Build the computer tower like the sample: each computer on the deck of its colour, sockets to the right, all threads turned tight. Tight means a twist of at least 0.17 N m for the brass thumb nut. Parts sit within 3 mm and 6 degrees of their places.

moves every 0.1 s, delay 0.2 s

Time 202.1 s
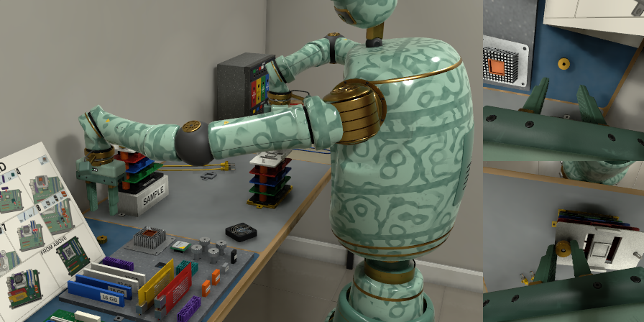C520 R527639670500600500477500403023e572575726 L418654585500600500408500538046e478596546

hold
hold
R501499500500476500510
R501499500500451500500
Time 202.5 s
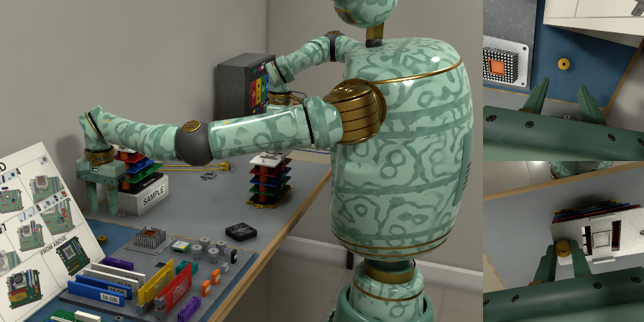C520 R527639670500600500466500406023e572575726 L418654585500600500408500538046e478596546

R501499500500441500500
R501499499500440500500
R500499499500440501500
R500500500499440501500
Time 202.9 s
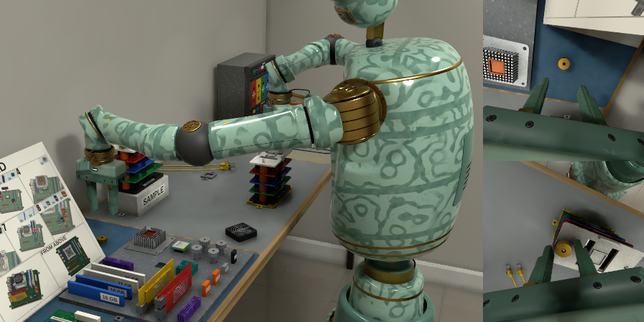C520 R527639670500600500542500409033e572578726 L418654586500600500408500538046e478595546

R501500500500440500500
R501500500500441500500
R500500500500441501500
R500499500500441501500e500514499
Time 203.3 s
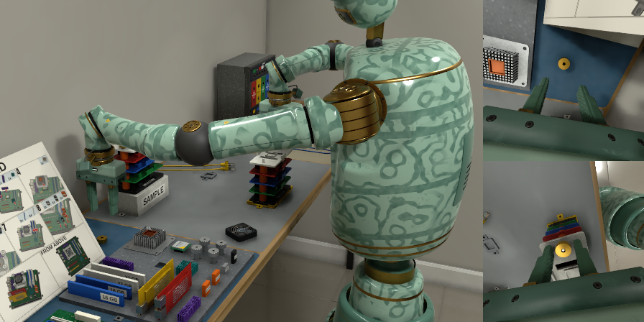C520 R527639670501600500597500476033e573583726 L418654586500600500408500538046e478595546

R501499500500441500500
R500500500499440500500
R500500500499440501500
R501500499500441501500
